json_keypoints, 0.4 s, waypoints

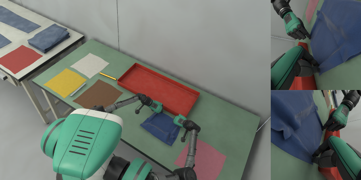R 643 -228 14, 48 -1 -88, 10 99 5, 0, tips 13 40 125, 17 51 125, 6 44 69, -10 40 61, -21 39 55. L 664 -60 14, 46 -9 -88, 8 99 -5, 0, tips 12 -40 126, 17 -52 126, 6 -43 71, -10 -40 63, -21 -40 56. Base. Camera -202 -317 1274, 58 31 -76, 49 -87 3
{"right": {"points": [585.5, -227.5, 119.4, 642.2, -238.4, 13.8, 644.2, -218.5, 14.7], "thumb": [12.5, 39.9, 125.2], "index": [16.7, 50.6, 125.4], "middle": [6.3, 43.6, 68.8], "ring": [-9.7, 39.8, 61.0], "little": [-20.8, 39.4, 55.3]}, "left": {"points": [608.0, -49.7, 120.2, 664.4, -50.3, 13.8, 662.8, -70.2, 14.9], "thumb": [12.2, -39.6, 125.8], "index": [16.6, -51.8, 125.7], "middle": [6.3, -43.4, 70.8], "ring": [-9.6, -40.1, 62.6], "little": [-20.9, -39.6, 56.2]}, "base": [0.0, 0.0, 0.000]}

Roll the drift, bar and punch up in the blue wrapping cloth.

{"right": {"points": [581.9, -226.7, 130.4, 638.2, -237.9, 24.5, 640.1, -218.0, 25.4], "thumb": [19.5, 81.0, 102.2], "index": [24.7, 13.7, 101.4], "middle": [6.4, 43.6, 63.9], "ring": [-9.6, 40.7, 57.2], "little": [-21.1, 40.4, 52.6]}, "left": {"points": [605.1, -49.0, 130.5, 660.9, -49.5, 23.8, 659.2, -69.4, 24.9], "thumb": [20.3, -83.7, 102.8], "index": [25.7, -12.9, 100.8], "middle": [6.3, -43.5, 65.6], "ring": [-9.6, -40.2, 58.5], "little": [-20.8, -40.1, 53.4]}}
